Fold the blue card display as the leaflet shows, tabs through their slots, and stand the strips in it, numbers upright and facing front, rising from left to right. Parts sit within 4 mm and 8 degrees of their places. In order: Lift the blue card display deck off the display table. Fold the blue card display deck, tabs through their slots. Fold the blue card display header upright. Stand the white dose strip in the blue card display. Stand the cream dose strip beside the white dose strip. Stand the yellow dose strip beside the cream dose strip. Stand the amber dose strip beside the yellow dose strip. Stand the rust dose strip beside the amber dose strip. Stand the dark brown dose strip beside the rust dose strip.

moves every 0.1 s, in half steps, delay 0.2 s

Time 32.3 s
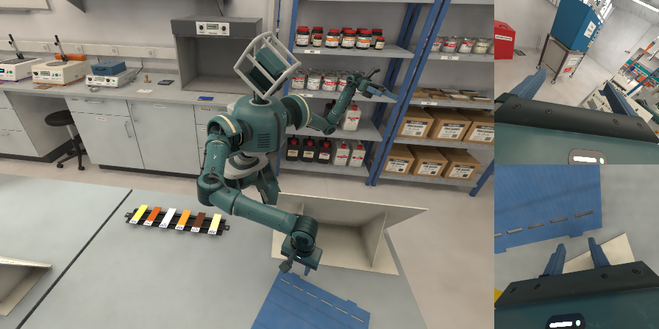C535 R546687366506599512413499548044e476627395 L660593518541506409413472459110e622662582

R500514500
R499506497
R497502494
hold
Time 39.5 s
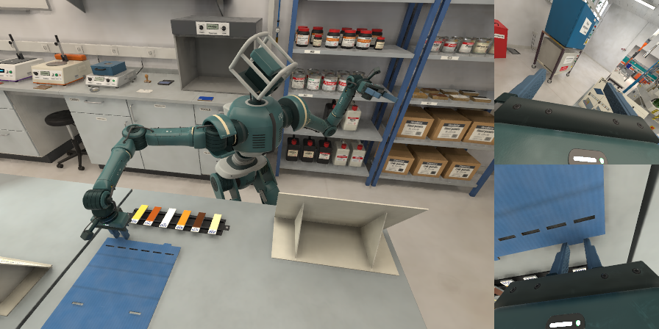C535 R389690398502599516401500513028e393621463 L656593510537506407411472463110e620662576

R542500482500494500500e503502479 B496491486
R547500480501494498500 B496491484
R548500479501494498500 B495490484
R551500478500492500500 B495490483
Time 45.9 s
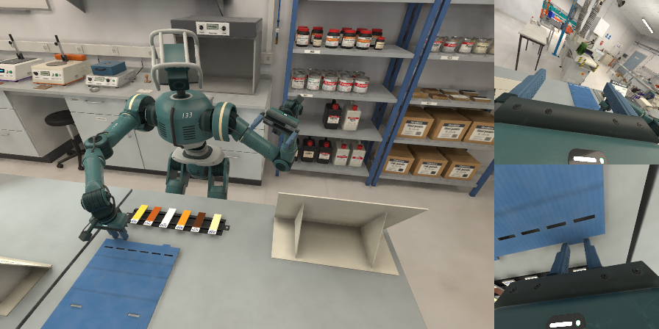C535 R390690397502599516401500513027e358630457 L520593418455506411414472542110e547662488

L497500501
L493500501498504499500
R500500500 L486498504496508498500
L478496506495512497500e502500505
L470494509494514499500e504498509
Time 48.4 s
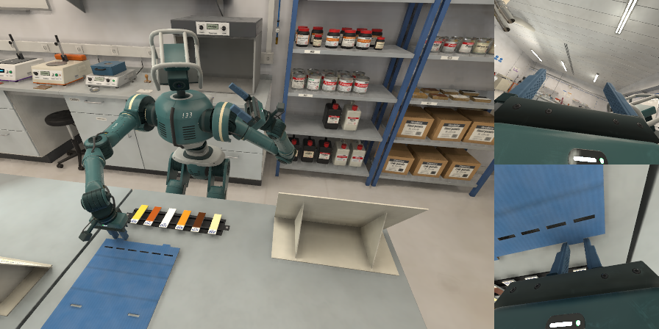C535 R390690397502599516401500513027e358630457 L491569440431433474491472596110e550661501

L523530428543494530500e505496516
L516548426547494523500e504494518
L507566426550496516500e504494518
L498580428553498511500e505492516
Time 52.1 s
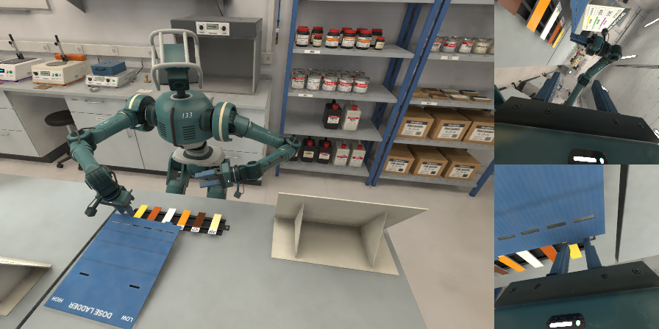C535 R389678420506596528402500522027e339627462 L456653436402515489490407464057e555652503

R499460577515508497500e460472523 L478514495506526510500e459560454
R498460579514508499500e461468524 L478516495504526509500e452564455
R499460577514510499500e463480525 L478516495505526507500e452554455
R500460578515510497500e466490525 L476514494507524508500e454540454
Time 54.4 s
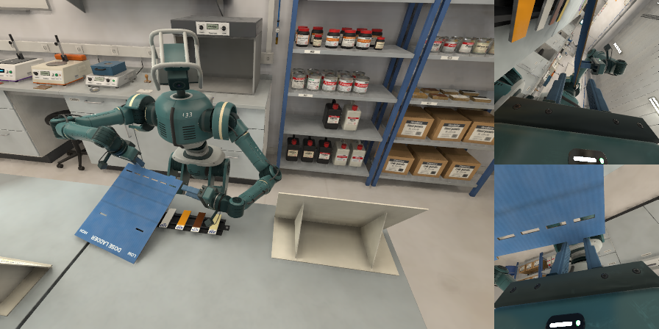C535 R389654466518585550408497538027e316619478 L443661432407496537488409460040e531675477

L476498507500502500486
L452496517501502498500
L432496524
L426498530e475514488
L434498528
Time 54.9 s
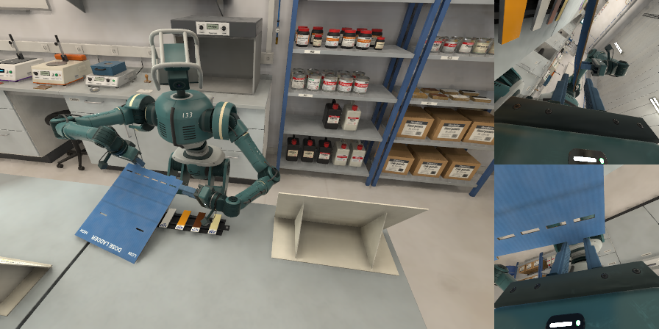C535 R389654466518585550408497538027e316619478 L438661434408497538487409460026e529676476

L452498521500500500500
L474498511
hold
L500500500
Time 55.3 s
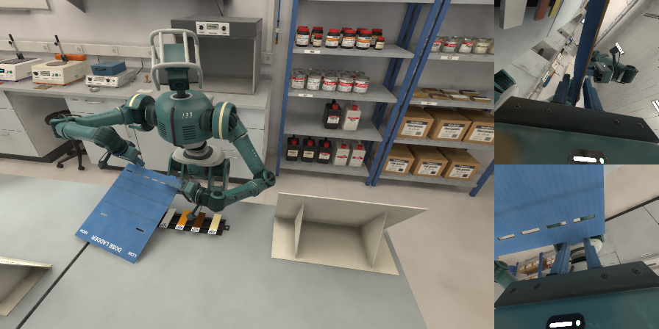C535 R389654466518585550408497538027e316619478 L424661439408497538487409460026e523680474

L500500500500500500474
hold
hold
hold
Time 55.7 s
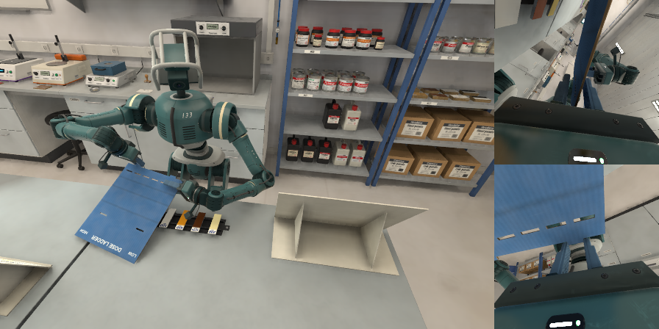C535 R389654466518585550408497538027e316619478 L423660440408497538486409460021e523680474

hold
hold
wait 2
R500500500500500500513
hold
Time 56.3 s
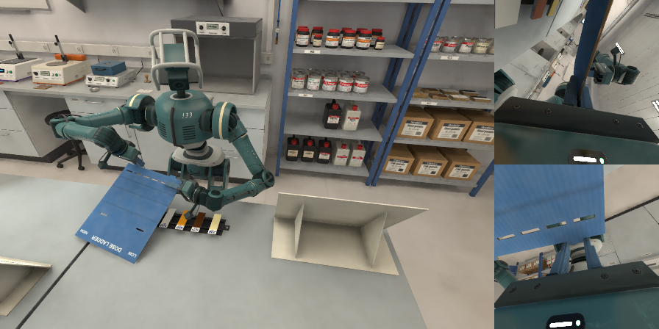C535 R389654466518585550408497538027e316619478 L423660440408497538486409460003e523680473

hold
hold
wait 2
R498490508
R494474524
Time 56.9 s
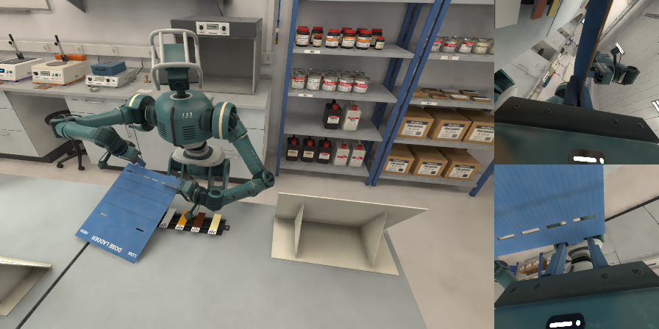C535 R389654466518585550408497538040e316619478 L423660440408497538486409460003e523680473

R483464532497504494500
R468468528491510484500
R460476519488514475500
R457484511486516472500
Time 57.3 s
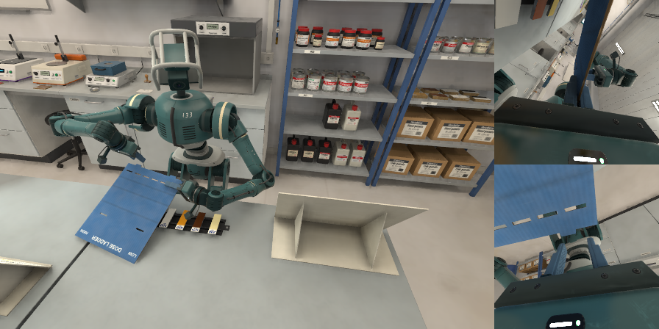C535 R387650470520585549408499539040e313617481 L424660440408497538486409460003e523680473

R458488506484516471500
R458488506485516469500
R457488504485518469500
R457490499484518471500
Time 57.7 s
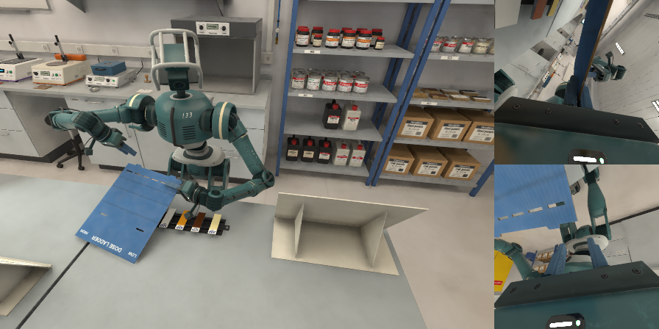C535 R378646473542583536415521548040e300620500 L423660440408497538486409460003e523680473

R457494490484516471500 L501492503
R461500479487516470500 L501476510498500499500
R464510462487518470500 L502462513
R468518446484518471500 L501456514
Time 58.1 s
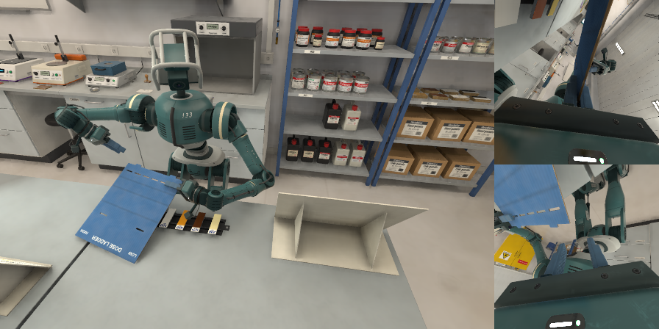C535 R369643473563575520429545555040e293624521 L423660440408497538486409460003e523680473

R468524434484518471500 L501454514500500500500e515482490
R467528427484518471500 L503454515
R469530424484518471500 L503454515498500499500
R470530422484518471500 L502454517
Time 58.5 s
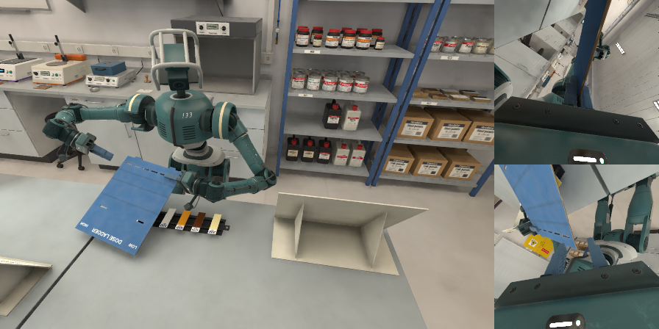C535 R362647462580559503449565557040e292627530 L424651443408498538485409461003e525677472

R470530422484518471500 L501456514498500499500
R467530423484518471500 L502460513
R467530423484518471500e506524469 L501470510
R466528424484518471500
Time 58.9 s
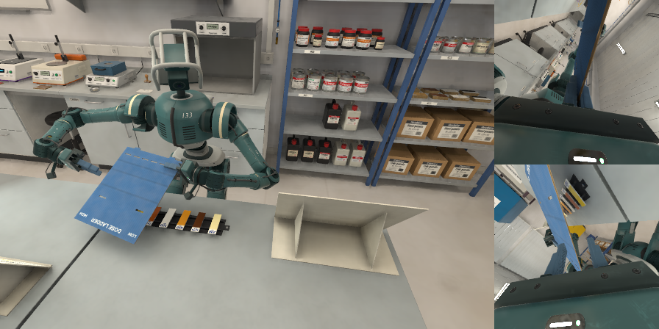C535 R355653445591539486473580553040e293631527 L424641446407500538484409462003e527673469

R472526427484516471500
R476524432486516472500
R489516450487516477500
R505504471491512484500
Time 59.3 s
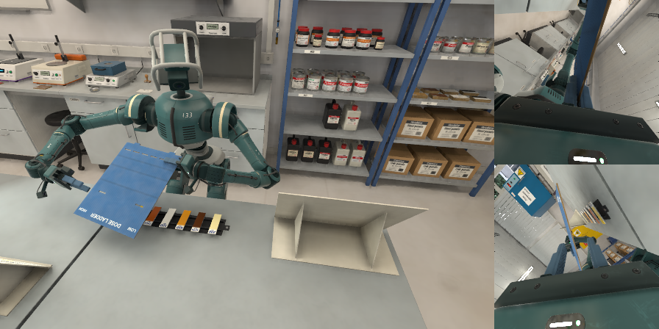C535 R348659429595516471499589545040e295638519 L424637448407500538484409462003e528672468

R511498488494508490500
L500500500500498500500
R502498501499500497500
hold
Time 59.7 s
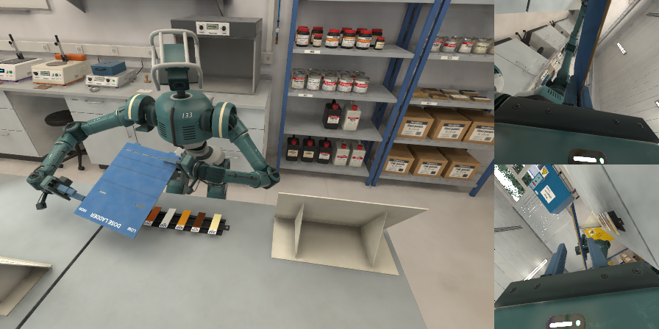C535 R347661421593501463515591538040e297644515 L424637448407500538484409462003e528672468

R500500500500500500500
R500500500
hold
hold
R523504492501500498486
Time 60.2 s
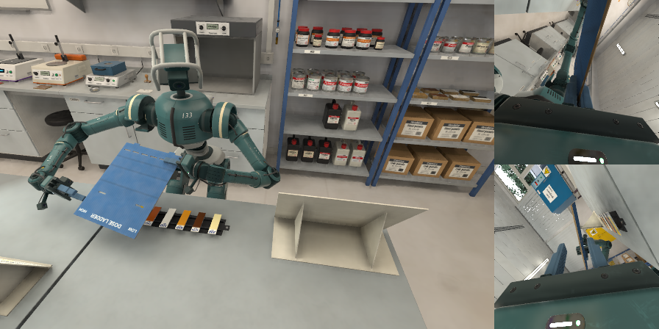C535 R347661421593500462515591537040e297644515 L424637448407500537485409462003e528672469

R548506483
R568506476
R575502471502500501500
R567500473
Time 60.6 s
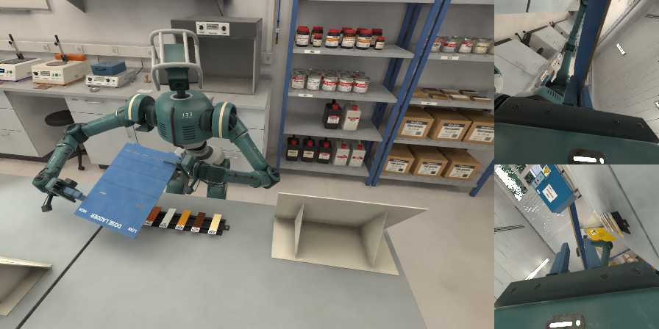C535 R354662419593499462516591538026e297645513 L424637448407500537485409462003e528672469

R549498481
R526500489
hold
hold
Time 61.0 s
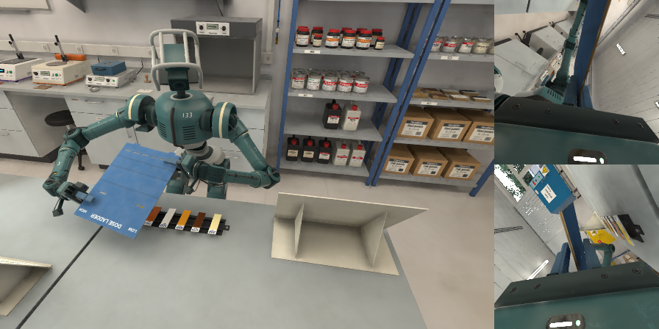C535 R367662414593500463516591539026e300648507 L424637448407500537485409462003e528672469

R497500501500500500474
hold
hold
hold
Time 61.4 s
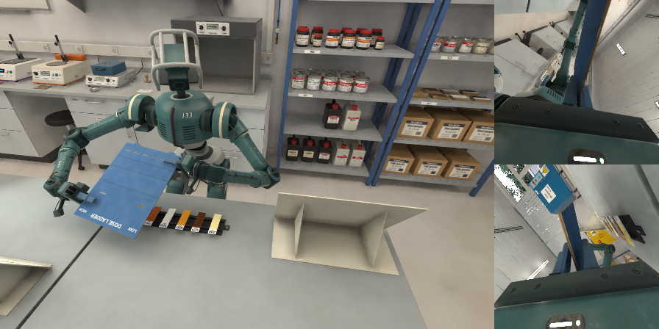C535 R367662414593500463516591539017e301648507 L424637448407500537485409462003e528672469

hold
hold
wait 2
R500502500497500501500 L499498497506500497500
R499504497495500502500 L497498496515500494500
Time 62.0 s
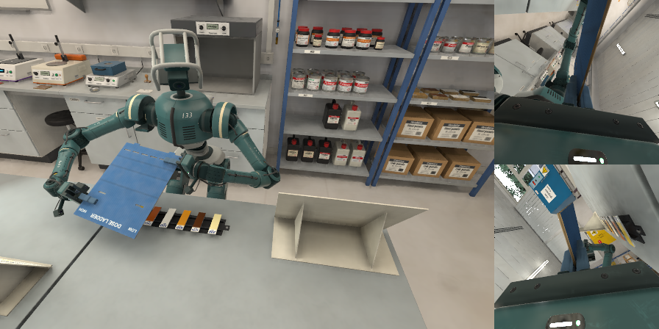C535 R367662414593500462516591539002e301648507 L424637448407500537485409462003e528672469

R499504497492500502500 L497500494524500490500
R499504497491500504500 L498498492532500488500e506482489
R499506497491500504500 L497498489536500485500
R499504497492500502500 L496498491536500485500
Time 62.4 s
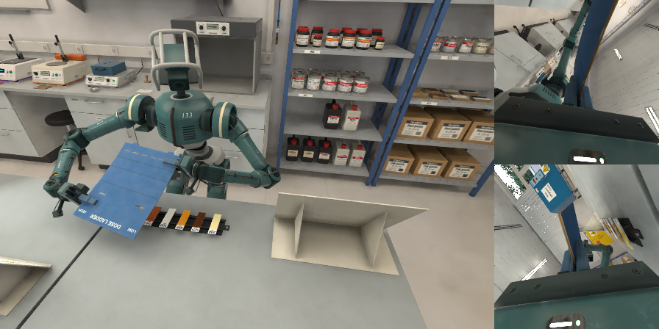C535 R367663413593500462515593535002e301649506 L424637447407500537480416450003e528671468

R501504498495500502500 L496498491536500485500
R501502498495500502500 L497498489536500484500
R501502498492500502500 L495498488536500484500
R501502498492500502500 L495500488536500484500
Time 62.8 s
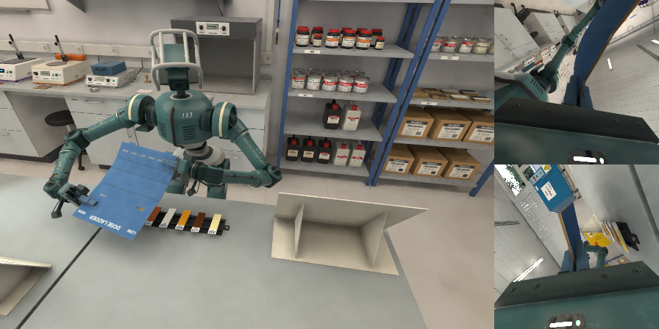C535 R367664413593500462513594531002e301649506 L423636445407500537472433431003e529667465

R501502498493500501500 L495502488536500484500e504482489
R501500498495500502500 L495502488536500484500e502480488
R500500500495500502500 L493502487536500484500e501484487
R500502500492500502500 L493502487536500484500e498486487
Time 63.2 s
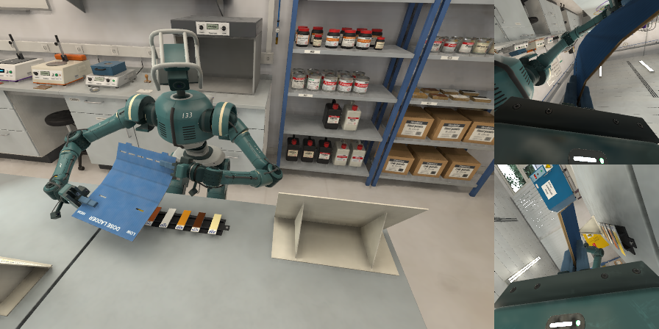C535 R367665412593500462511596526002e302650506 L422636442407500537466457416003e529665463

R503502499492500502500 L493504484536500484500e498486487
R503502499492498502500 L493504484534500484500
L492506486534500484500
R504502502495498502500 L492506486536500485500
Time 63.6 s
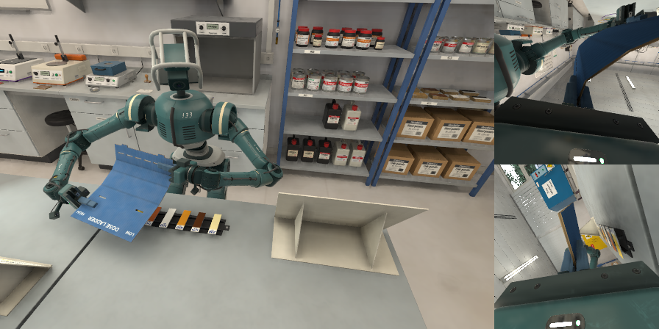C535 R366666412592500462509597521002e302651506 L421636439407500538463484409003e529662461

R504502502492498502500 L492508486536500484500
R504500500490498501500 L493508484534498484500
R504498500488498505500 L493508484534498484500
R504494500483498506500 L492510482536498485500
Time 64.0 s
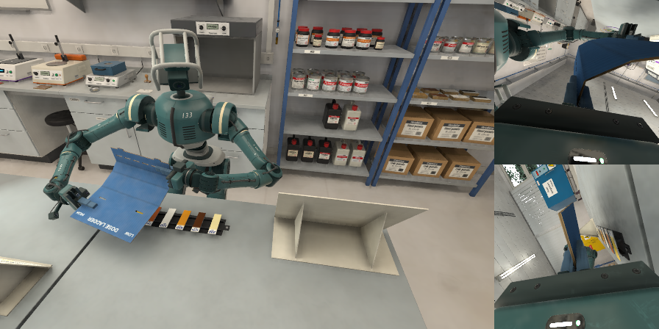C535 R366666412592500461508598518002e302651506 L420638436408500538462512408003e528660459

R502492501477498508500 L491510484536498485500
R504490500475498509500 L493510484536498485500e489502494
R504488502474498511500 L493510484536498485500
R502488501473498512500 L493512484536500485500
